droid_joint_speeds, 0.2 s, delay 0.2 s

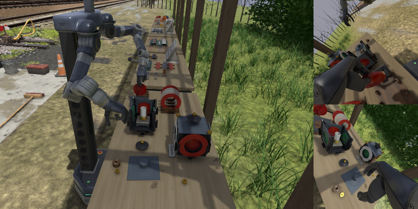R joints 97 49 -39 75 70 -106 -72, 294 -571 302, 0 0 -100, 87 50 0, 58, tips 15 10 124, 24 83 125, 6 83 125, -10 40 66, -21 39 59. L joints 48 83 -121 110 101 -29 -44, 339 57 228, 0 -6 -100, 0 100 -6, 1, tips 15 -37 123, 24 -53 126, 6 -53 125, -10 -43 56, -22 -41 51. Torso joints 819. Base. Camera 480 -1352 841, 0 87 -48, 100 3 5

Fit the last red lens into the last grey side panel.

[0.00, -0.01, 0.00, 0.00, -0.01, 0.00, 0.00, 0.40, 0.000, 0.000, 0.000, 0.000, 0.000, 0.000, 0.000, 0.000, 0.000, 0.000, 0.000, 0.000, 0.000, 0.000, 0.000, -0.20, -0.17, -0.15, -0.18, -0.23, 0.16, 0.15, 1.00, 0.000, 0.000, 0.000, 0.000, 0.000, 0.000, 0.000, 0.000, 0.000, 0.000, 0.000, 0.000, 0.000, 0.000, 0.000, 0.004, 0.000, 0.000, 0.00]
